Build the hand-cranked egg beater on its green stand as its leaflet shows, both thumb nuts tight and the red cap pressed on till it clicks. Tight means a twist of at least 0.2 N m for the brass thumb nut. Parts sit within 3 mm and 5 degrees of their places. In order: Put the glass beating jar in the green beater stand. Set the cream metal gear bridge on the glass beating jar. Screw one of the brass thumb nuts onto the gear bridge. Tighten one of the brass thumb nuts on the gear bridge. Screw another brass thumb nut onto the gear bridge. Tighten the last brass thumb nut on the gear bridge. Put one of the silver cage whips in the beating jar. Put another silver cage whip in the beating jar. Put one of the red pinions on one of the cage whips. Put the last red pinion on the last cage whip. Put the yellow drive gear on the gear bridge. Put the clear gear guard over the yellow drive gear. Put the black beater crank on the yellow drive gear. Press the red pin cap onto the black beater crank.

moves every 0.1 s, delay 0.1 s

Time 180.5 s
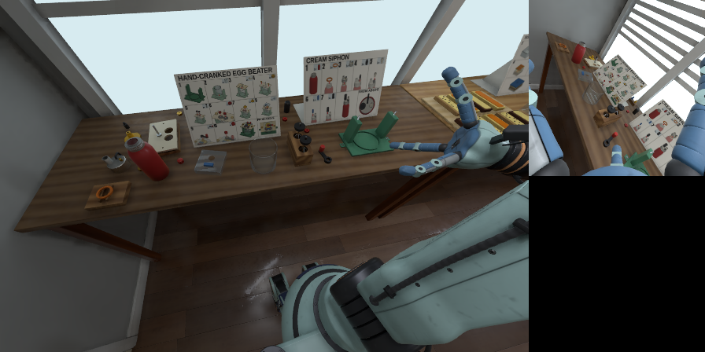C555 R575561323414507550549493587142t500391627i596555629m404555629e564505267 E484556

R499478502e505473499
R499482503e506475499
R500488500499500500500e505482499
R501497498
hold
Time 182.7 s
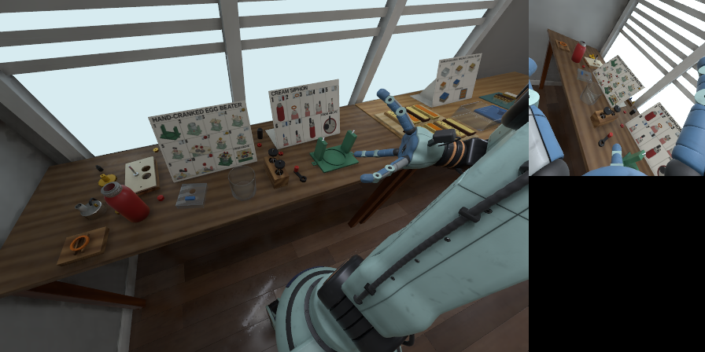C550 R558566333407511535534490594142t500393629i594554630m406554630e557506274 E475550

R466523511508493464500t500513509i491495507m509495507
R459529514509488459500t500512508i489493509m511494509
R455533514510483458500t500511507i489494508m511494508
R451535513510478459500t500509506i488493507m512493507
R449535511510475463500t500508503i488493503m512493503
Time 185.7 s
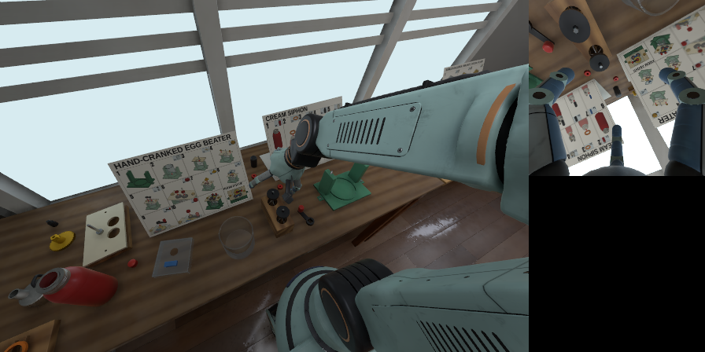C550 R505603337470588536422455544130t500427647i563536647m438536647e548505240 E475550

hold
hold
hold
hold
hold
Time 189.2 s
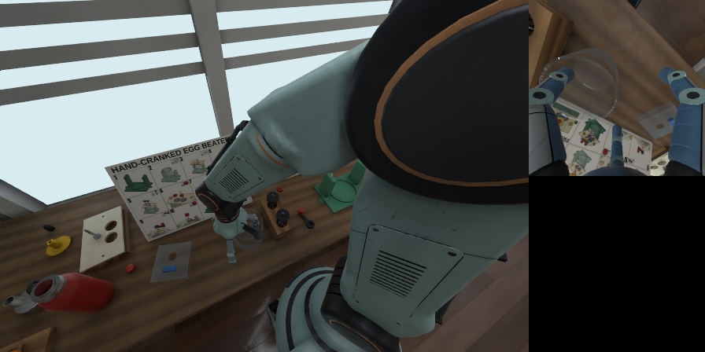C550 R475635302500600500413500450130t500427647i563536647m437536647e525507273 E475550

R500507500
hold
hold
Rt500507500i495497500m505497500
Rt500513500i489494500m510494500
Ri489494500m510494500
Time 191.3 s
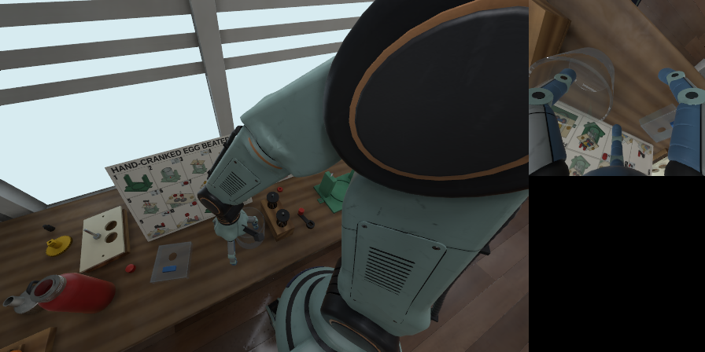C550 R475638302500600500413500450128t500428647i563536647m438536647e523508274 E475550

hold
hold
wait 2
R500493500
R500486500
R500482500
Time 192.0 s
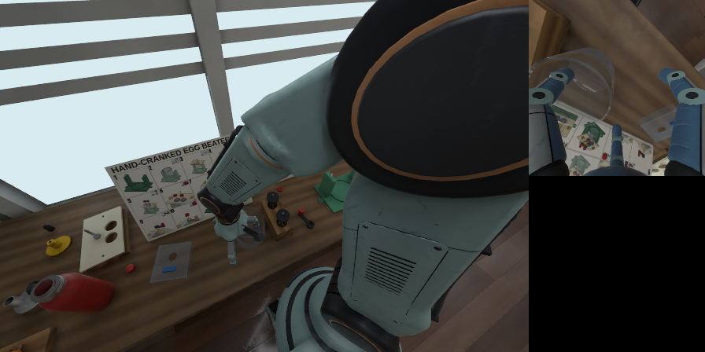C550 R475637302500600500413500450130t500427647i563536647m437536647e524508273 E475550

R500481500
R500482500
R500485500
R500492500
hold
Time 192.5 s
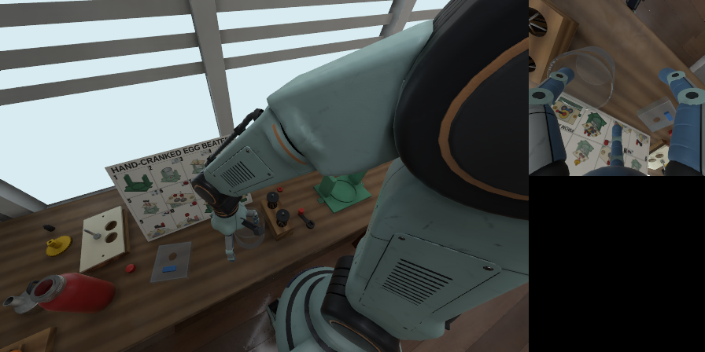C550 R475628302500600500413500450130t500427647i563536647m437536647e531506269 E475550

hold
hold
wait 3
R503500504500508500500
R507500510500518500500
R511500515500527500500
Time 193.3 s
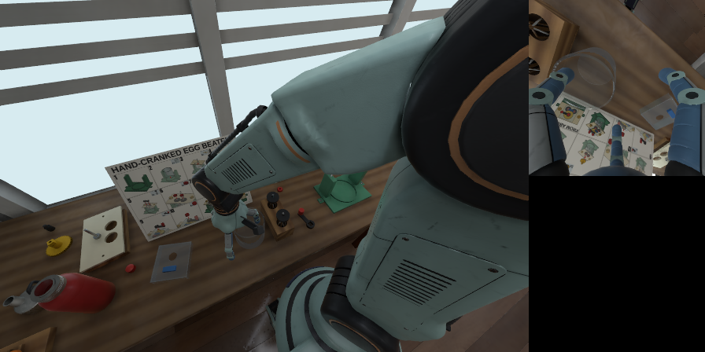C550 R476627303500600500410500457130t500427647i563536647m437536647e531506269 E475550

R514500518500534500500
R515500519500535500500
R513500517500532499500
R509500513500524499500
R506500509501516500500
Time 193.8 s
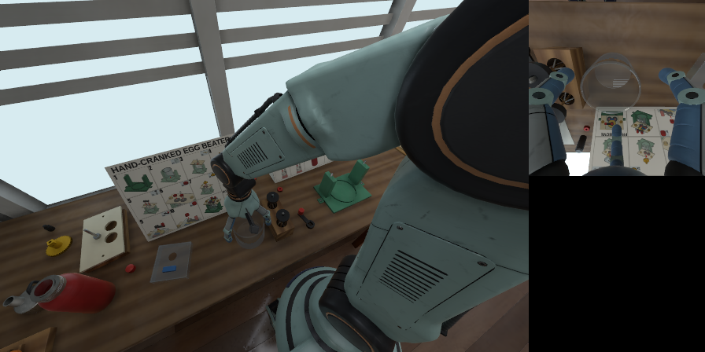C550 R483627313500600499401500515130t500427647i563536647m437536647e532506271 E475550

R503500504501508500500
hold
R500500500
hold
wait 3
R500507500
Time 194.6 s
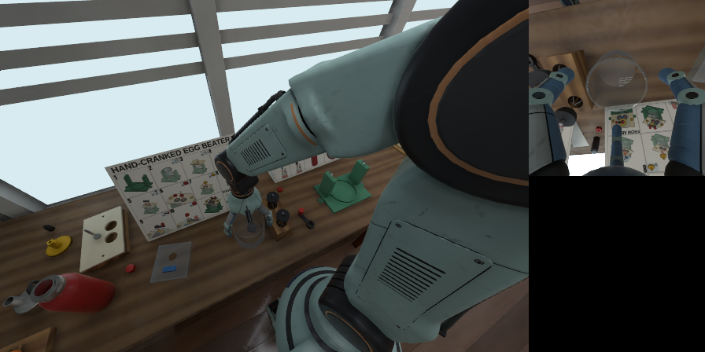C550 R484627314500600500403500525130t500427647i563536647m437536647e532506271 E475550

R501513501
R501514501
R500513500500501500500
R500513500
R500513500
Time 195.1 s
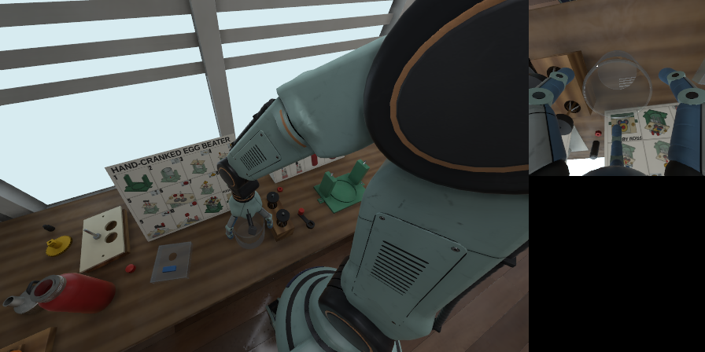C550 R485632314500600500403500525130t500427647i563536647m437536647e529507274 E475550

R500511500
R500510500
hold
R500502500
hold
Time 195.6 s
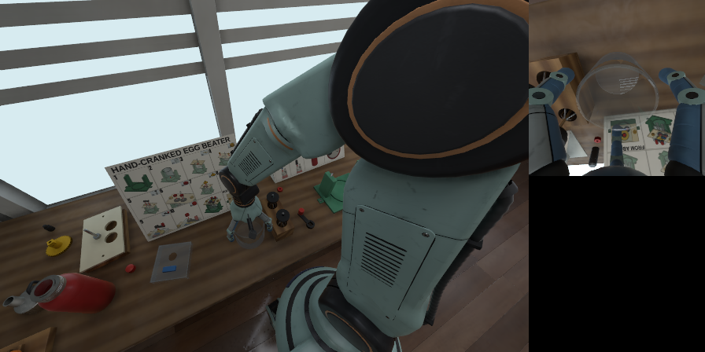C550 R484638314500600500403500526130t500427647i563536647m437536647e526508277 E475550

Rt500513500i491494500m510495500
hold
Rt500510500i491495500m509495500
Rt500505500i497498500m499500500
Rt500495500i500501500
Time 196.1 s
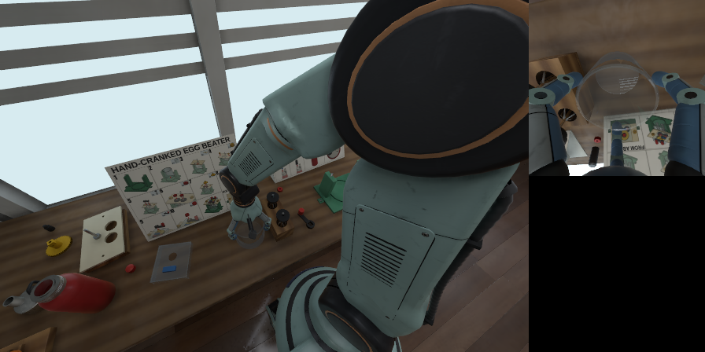C550 R484638315500600500403500526109t500439647i554531647m445532647e525508277 E475550

Rt500499501i490495501m511494501
Rt500509501i479488499m522487499
Rt500519500i471483497m530483497
Rt500517500
Ri472486497
hold
Ri473487497
Rt500515500m527486498
Ri475488498m526487498
Rt500514500m525487498
R500493500t500513500i476489498m524488498
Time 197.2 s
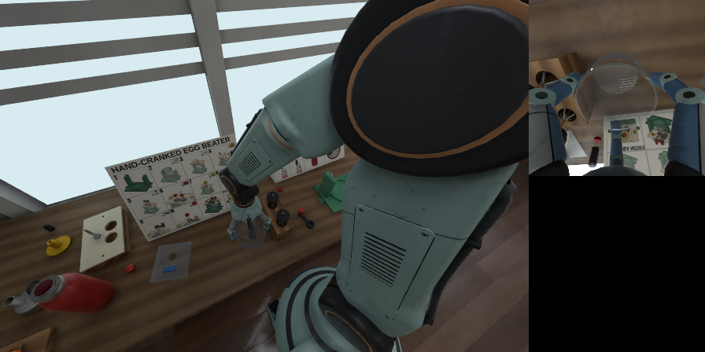C550 R484638315500600500403500526105t500439647i552529647m447530647e525508277 E475550

R500481500
R502466502499504502500m524488499
R506452504498510504500
R510443508497516506500i477490499m523488499
R515441511496520506500
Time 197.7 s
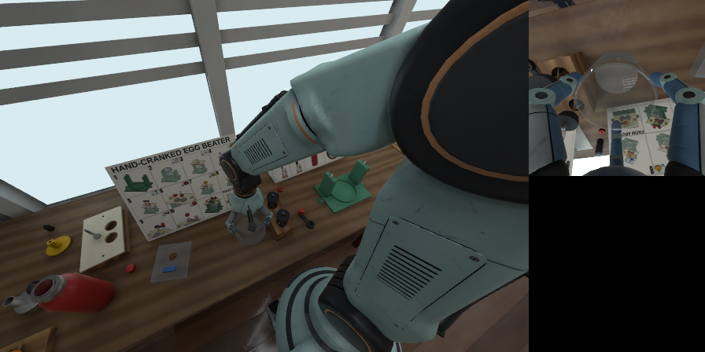C550 R486625315497600499405498532105t500438647i552529647m447530647e534505270 E475550

R523444515496524505500
R533451519496527503500
R542463523497529500500
R549475526497529497500i477489498m525489498
R554486528498528495500
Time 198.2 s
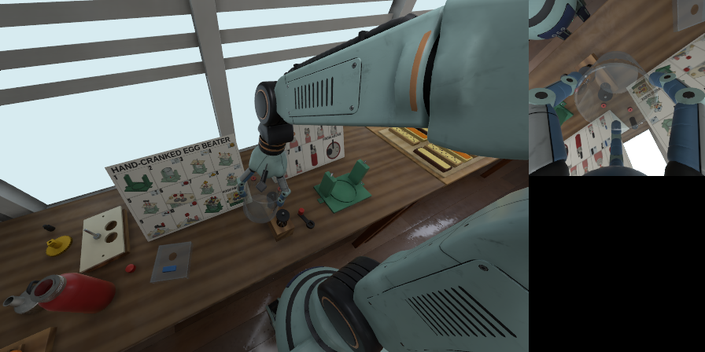C550 R497599323487599496426493567105t500438647i552529647m447529647e545504255 E475550

R557493529498528494500
R557497529499527494500
R558499529500527495500
R558500528500527495500
R558500528500527496500
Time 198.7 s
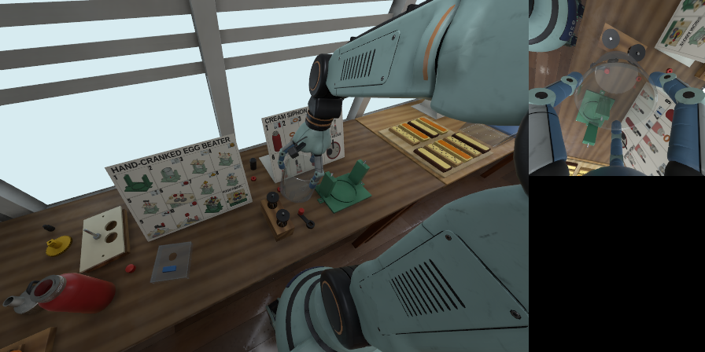C550 R530594339493600498473500596105t500438647i552529647m447530647e542504258 E475550

R557501528500526496500
R557502529500526496500
R558502529500526497500
R558502529500526497500i476490499m524488499
R555502527500525497500
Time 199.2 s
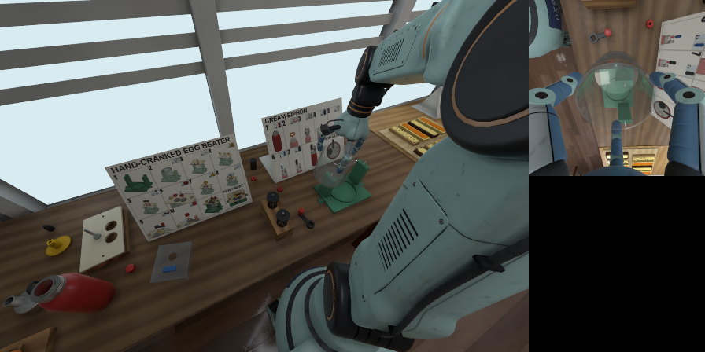C550 R561595354497600499521502598105t500438647i552529647m447530647e544505274 E475550

R550502525500522497500
R539502519501517497500
R527502513501512498500t500514500i475489497m525488498
R516500508501508499500
hold
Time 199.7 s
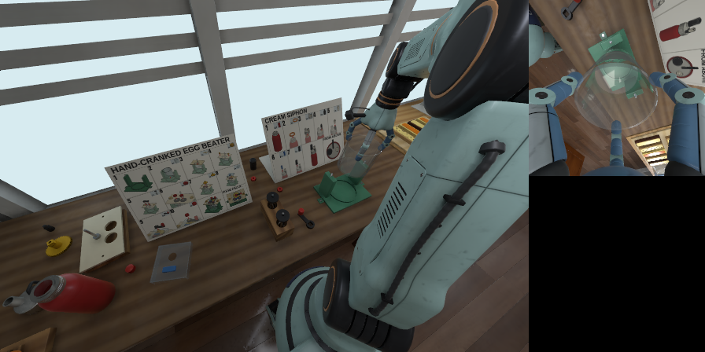C550 R584596366499600499554501584105t500438647i552529647m447530647e551510288 E475550

hold
R500499499
Ri476490498
hold
hold
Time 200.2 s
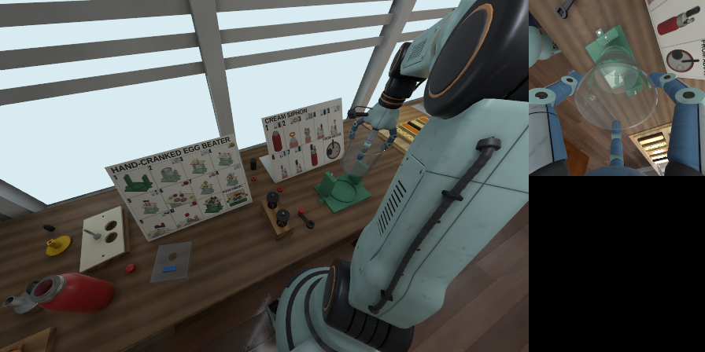C550 R586596367500600500557500582105t500438647i552529647m447530647e552510289 E475550

hold
R502507499
R504516497
R503525497
R502531498
R501537499
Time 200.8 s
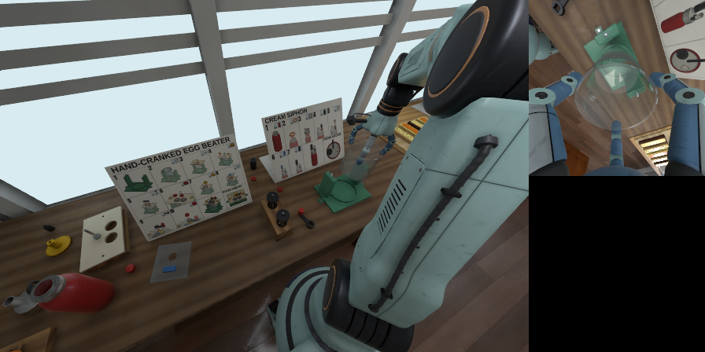C550 R587603366500600500557500582105t500438647i552529647m447530647e553511291 E475550

R500540499
R500539499
R500537499t500513500m525489498
R500529499
R500520499
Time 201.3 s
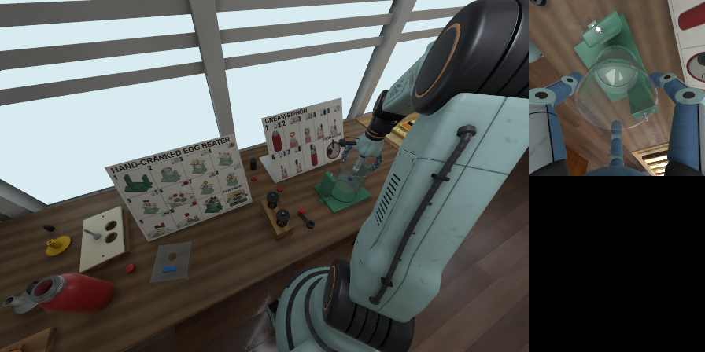C550 R587624366500600500557500582105t500438647i552529647m447530647e556515299 E475550

R500509500
hold
hold
hold
hold
hold
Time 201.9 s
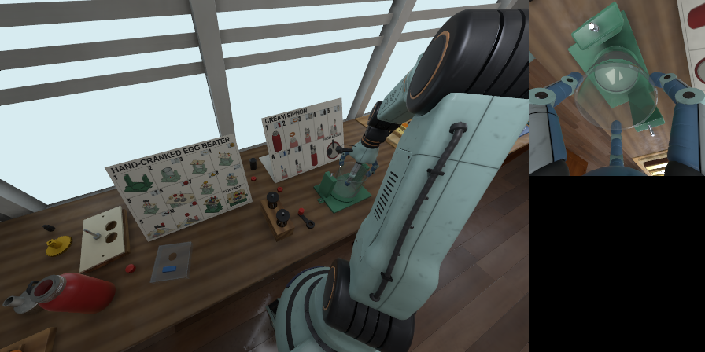C550 R587630366500600500557500582105t500438647i552529647m447530647e557516302 E475550

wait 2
R500500499499500500500
R500501499
R500502500
R500503500
R500504500
R500504500
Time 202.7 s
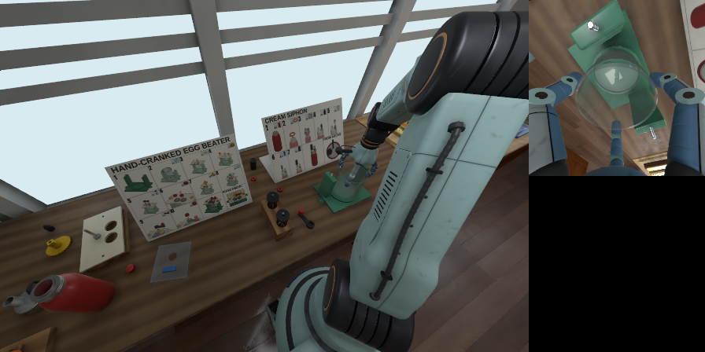C550 R587632366500600499557501582105t500438647i552529647m447530647e558517303 E475550

R500504500
R500504499
R500503499
R500503500
R500504500
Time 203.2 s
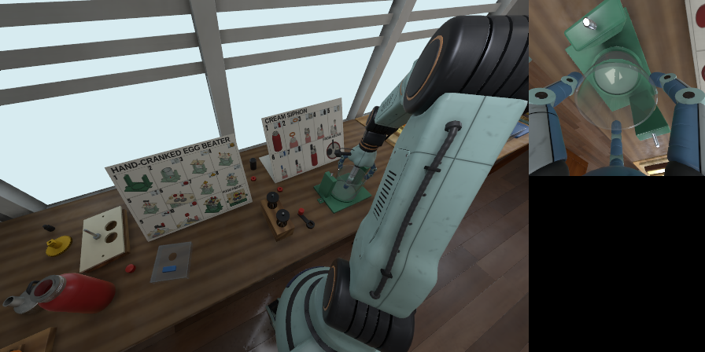C550 R587634365500600499557501582105t500438647i552529647m447530647e558518304 E475550

R500504500
R500498500t500513501i476491499m525490499
hold
hold
hold
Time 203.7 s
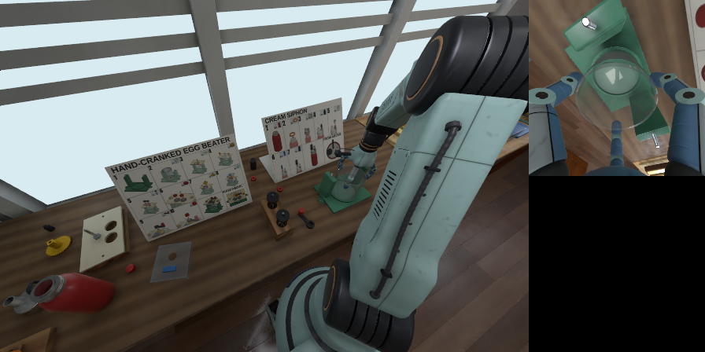C550 R587635365500600499557501582105t500439648i552529647m447530647e558518304 E475550

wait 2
R500501500t500506500i488495500m513494500
Rt500501500i500500501m500500501
Rt500498500i502501500m498501500
Rt500496500i503502500m497502500
Rt500489500i508505500m492505500
Rt500491499i508505499m492505499
Rm495503499
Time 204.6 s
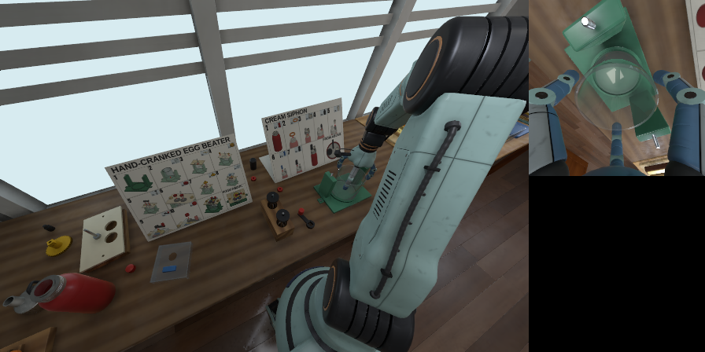C550 R587635366500600499557501582122t500430648i559533647m440534647e559518304 E475550

Rt500499499
Ri501501500
hold
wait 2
R500487500
R498475499501499500500
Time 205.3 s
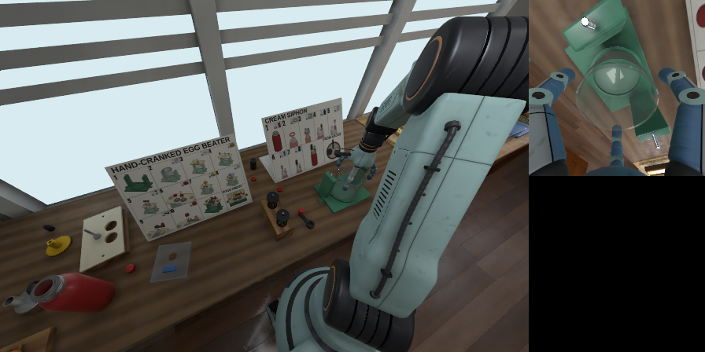C550 R587635366500600499557501582129t500428647i563536647m437536646e559518304 E475550

R491469497507498498500
R482469495515497496500
R467470492523493494500
R454474489528490494500t500506500i495497500m506497500
R446478487526489494500t500512500i490494500m511494500
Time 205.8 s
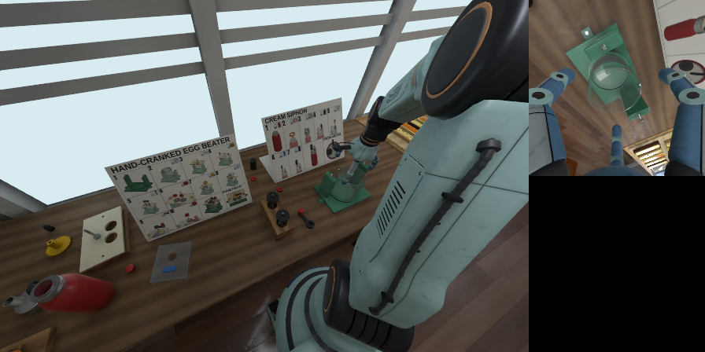C550 R579620364505598520551480583129t500428646i563536647m437536646e549508285 E475550

R442480487522488495500t500511500i490494500m511494500
R441483489515487497500t500507500i490494500m511494500
R440484489510487499500t500504500i490494500m511493500
R439485489506486500500t500504500i490494500m511493500
R439486488504486501500t500506500i490494500m511494500
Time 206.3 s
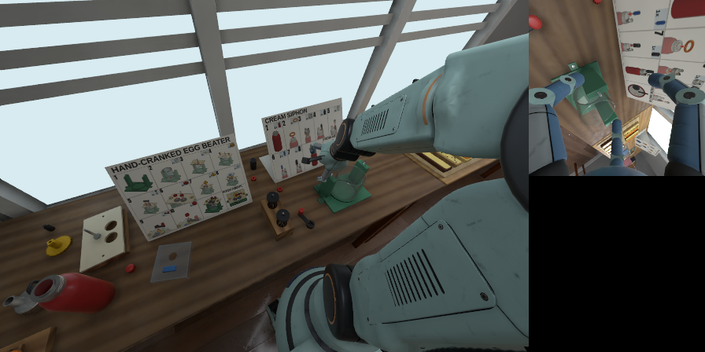C550 R549609359504584554530447579097t500441647i549528647m453527646e541504255 E475550

R439487488503486503500t500508500i489494500m511494500
R439487486503485504500t500509500i489494500m510494500
R438487485503484505500t500509500i489494500m510494500
R439487484502484506500t500512500i489494500m510494500
R438487484501484506500t500512500i489494500m510494500
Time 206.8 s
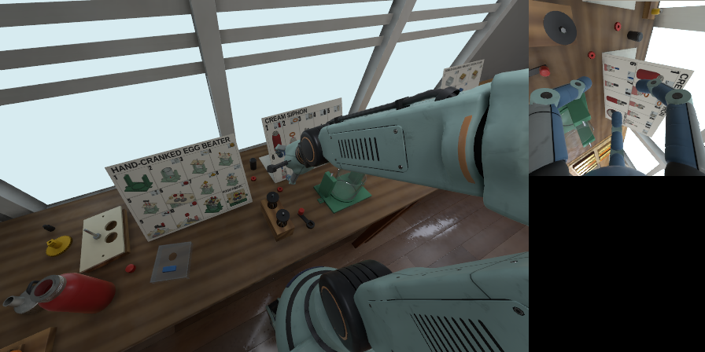C550 R520602352488580559513442580068t500451647i534520647m467519646e547505244 E475550

R440488484501485505500t500512500i495497500m504498500
R443490485501486504500t500512500i496497500m504498500
R449491487501487503500t500503500m502499500
R462493490500490503500t500504498i490494497m509495497
R475496493500494502500t500505500i499500500m501499500
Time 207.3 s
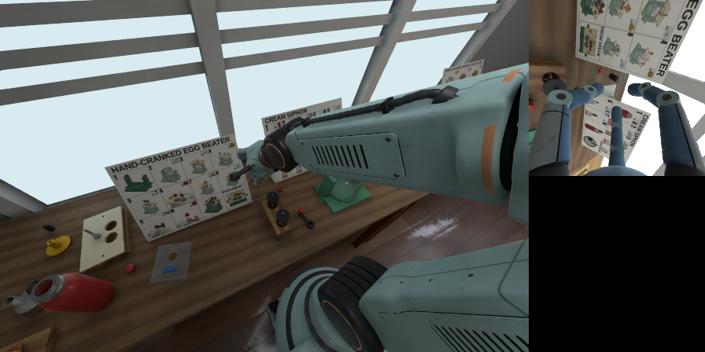C550 R487595343465576555495439579039t500470647i523513647m478513647e553505247 E475550

R487498496500497501500t500507499i494497498m505497498
Rt500512496i488493494m512493494
Rt500501501i503502501m497502501
R499501500t500497502
hold
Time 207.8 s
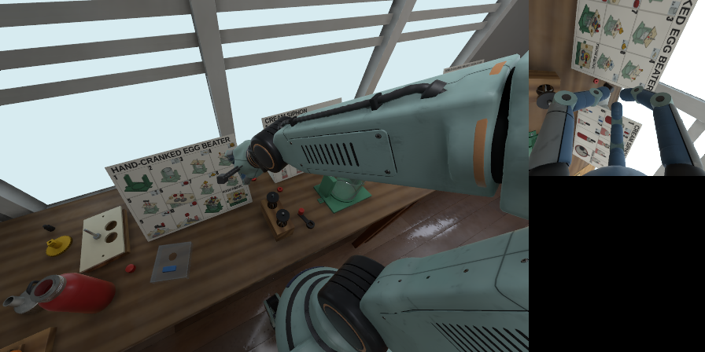C550 R480593341461575553491439579017t500480644i513507643m487507643e553505248 E475550

hold
hold
B501504500
B501511500
B502518500
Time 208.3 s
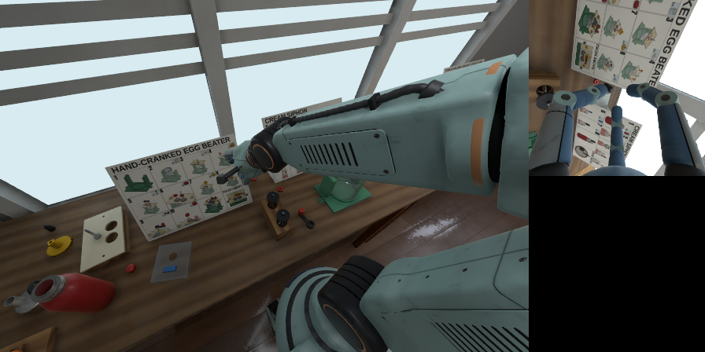C550 R480594341461575553491439579034t500475647i521512647m479512646e552505248 E475550

B503524500
B504529500
B505532500
B505533499
B505532499
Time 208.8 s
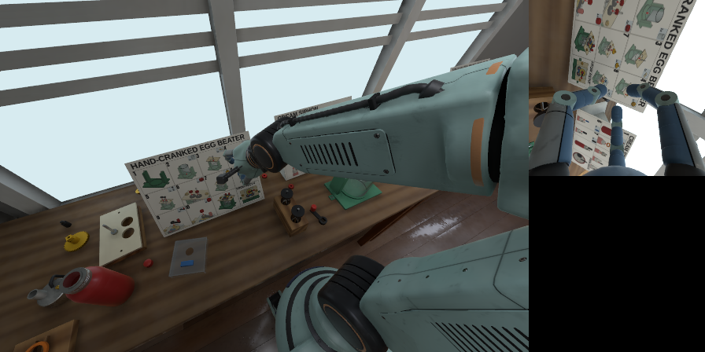C550 R480594341461575553491439579034t500475647i521512647m479512646e554504249 E475550

B504530500
B503525500
B502519500
B502512500
hold
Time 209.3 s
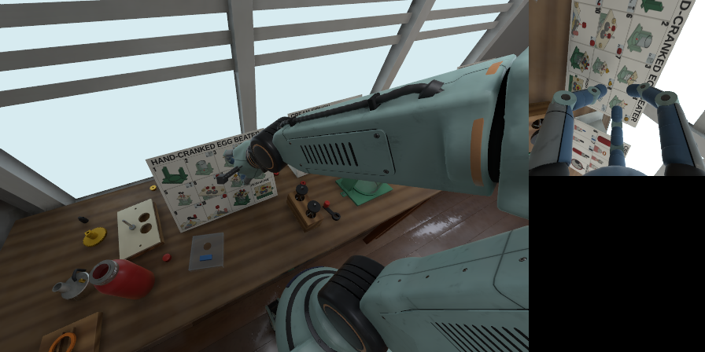C550 R480594341461575553491439579034t500475647i521512647m479512646e554504249 E475550

hold
hold
hold
hold
hold
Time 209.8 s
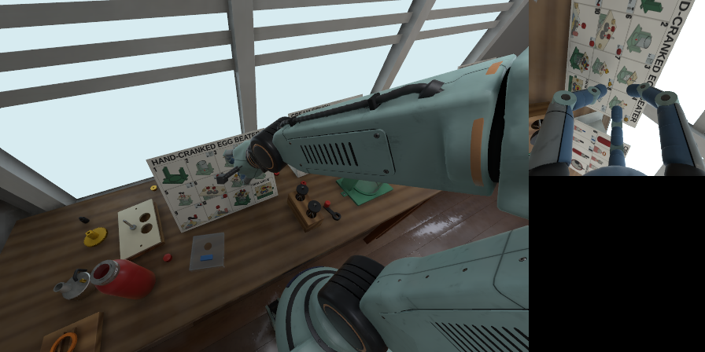C550 R480594341461575553491439579034t500475647i521512647m479512646e552504249 E475550

hold
hold
R490502498500498499500
R478504495499495499500
R465506492498492499500
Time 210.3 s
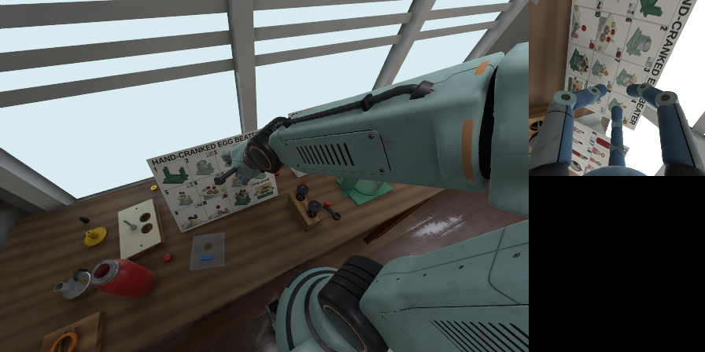C550 R478594341461575553490439579034t500475647i521512647m479512646e552504250 E475550

R455507490498490498500
R448509489499488498500
R445511487499487498500
R444511487499487498500
R444512486499487499500
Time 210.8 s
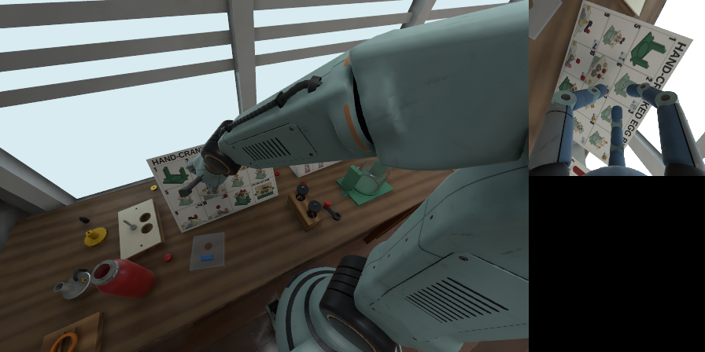C550 R454598335455578543473442577034t500475647i521513647m479512646e541504263 E475550

R443514486500487499500
R444515486501487499500
R444515486501488498500
R445516486501488498500
R444518487501488496500
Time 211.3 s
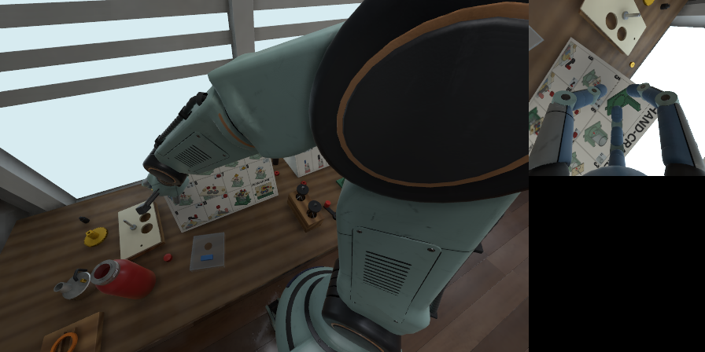C550 R421607327450580532452444567034t500475647i522513647m479513646e521508274 E475550

R446518488500488493500
R445519487498488488500
R446519488496489484500
R451519490494490481500
R458519492492491480500
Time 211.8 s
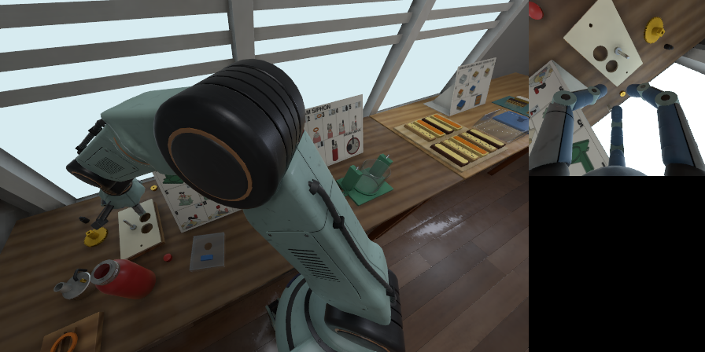C550 R392617320463591519428460557034t500475647i522513647m479513646e493522280 E475550

R465518493492492481500
R473518495493494484500
R480517497494496487500
R485516498495497488500
R490516499497498492500
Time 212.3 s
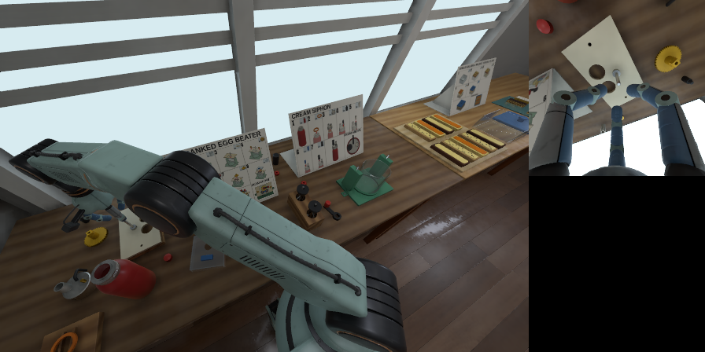C550 R378627316493600503414492550034t500475647i522513647m479513646e466553285 E475550

R495516500498500496500
R499508501
R500503501500500500500
hold
hold
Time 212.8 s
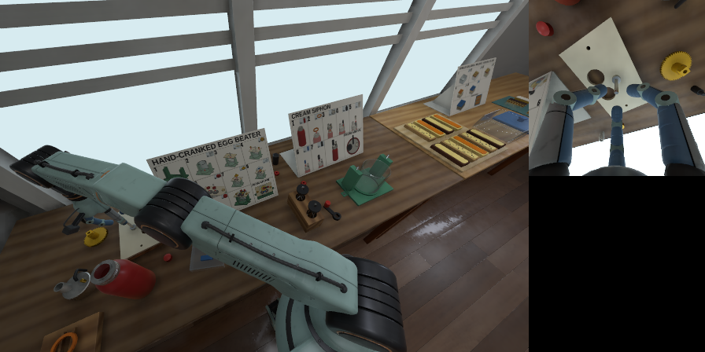C550 R376632315499600500413499549034t500475647i522513647m479513646e459571286 E475550

hold
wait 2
R500507502500500499500
R500514503
R500518503
R500516503
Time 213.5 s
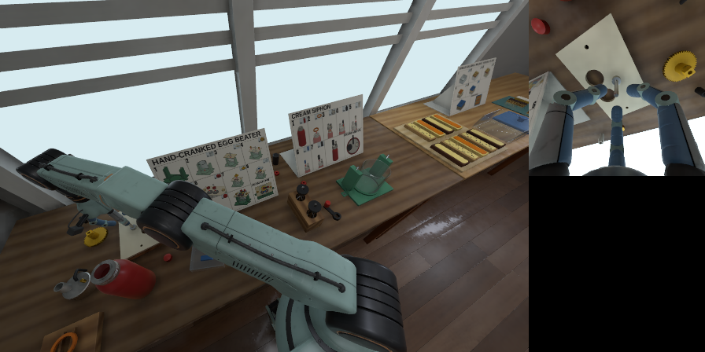C550 R376635316500600500413500549034t500475647i522513647m479513646e458574287 E475550

R501516502
R500515500
R500513500
R500511500
R500507500
